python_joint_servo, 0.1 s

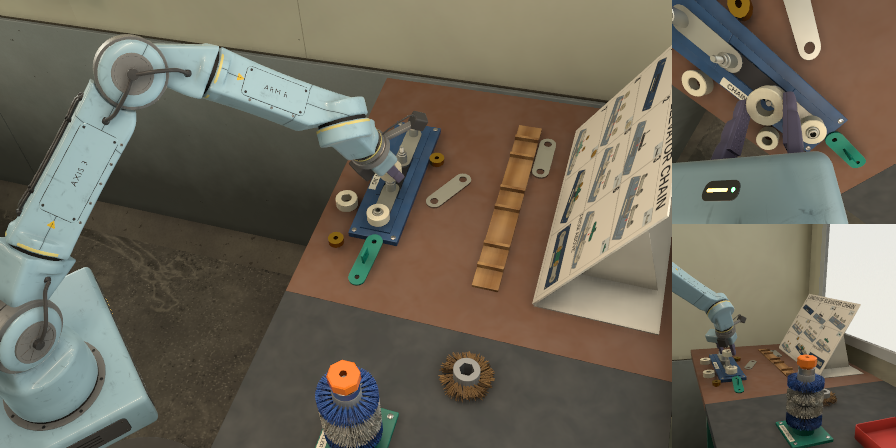R joints -25 49 -41 89 -109 -39 -37, 722 3 76, 47 1 -88, 3 -100 0, 38. Torso joints 493. Base. Camera 245 -832 1056, 26 61 -75, 87 -49 -10
arm.servo_j([-0.429, 0.853, -0.713, 1.550, -1.909, -0.677, -0.642])
arm.gripper.move(0.038)
torso.move(0.493)
base.move(0.000, 0.000, 0.000)

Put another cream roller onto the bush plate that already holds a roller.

arm.servo_j([-0.425, 0.859, -0.704, 1.553, -1.901, -0.669, -0.657])
arm.gripper.move(0.000)
